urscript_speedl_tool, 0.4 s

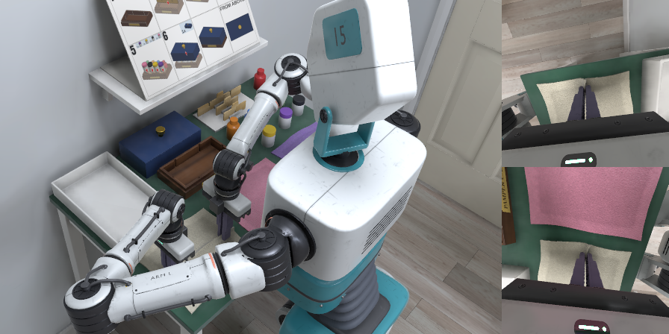R 19 1178 930, 0 100 0, 72 0 -69, 5. L -110 1178 795, 0 100 0, -72 0 69, 4. Base. Camera 1194, 5 70 71, 100 -8 0

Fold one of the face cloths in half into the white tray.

speedl(in_tool([-0.001, 0.001, -0.078, 0.00, 0.00, 0.00]), a=5) # right
rq_move(247) # right
speedl(in_tool([-0.001, -0.001, -0.078, 0.00, 0.00, 0.00]), a=5) # left
rq_move(255) # left
set_base([0.000, 0.000, 0.000])
